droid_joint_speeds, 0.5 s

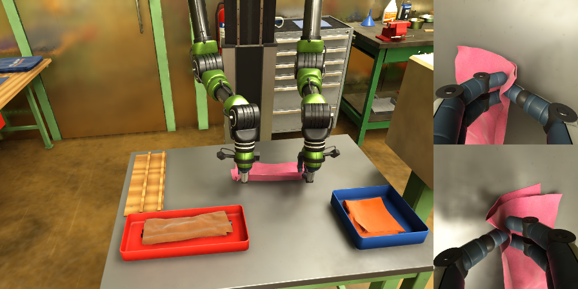R joints -21 17 73 -6 -75 -158, 517 -47 886, -40 0 -92, -92 0 40, 0, tips 0 -6 142, 12 8 145, -12 8 144. L joints -8 13 79 -3 -76 -168, 516 155 886, -40 -3 -91, 91 6 -40, 0, tips 0 5 141, 12 -7 144, -12 -6 144. Torso joints 762. Base. Camera 1372 -87 1560, -84 -5 -54, -3 100 -4

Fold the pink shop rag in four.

[0.03, 0.15, -0.28, 0.03, 0.08, -0.03, 1.00, 0.000, 0.000, 0.000, 0.000, 0.000, 0.000, 0.000, 0.000, 0.000, 0.01, 0.14, -0.26, 0.00, 0.06, -0.01, 1.00, 0.000, 0.000, 0.000, 0.000, 0.000, 0.000, 0.000, 0.000, 0.000, 0.000, 0.000, 0.000, 0.000]
